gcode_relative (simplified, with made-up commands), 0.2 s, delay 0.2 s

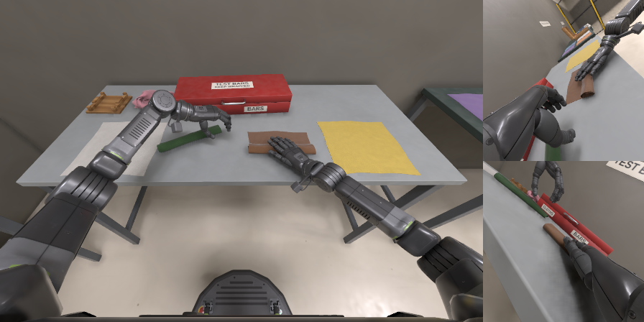R 546 -159 822, 41 25 -88, 75 45 48, 30, tips 55 104 74, 26 145 96, 5 153 102, -18 145 98, -39 123 85. L 608 81 936, 12 -33 -94, -32 88 -35, 50, tips 15 -14 124, 21 -79 125, 4 -80 125, -13 -80 122, -27 -82 109. Base. Head 0 49. Camera 84 0 1395, 64 0 -77, 0 -100 0

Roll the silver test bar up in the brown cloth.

T1 G91 G1 X0.0 Y0.0 Z0.0 A0.0 B0.0 C0.0 S25.6
T1 M100 (index) 1.0 2.5 -2.4
T2 G91 G1 X0.0 Y0.0 Z0.0 A0.0 B0.0 C0.0 S49.9
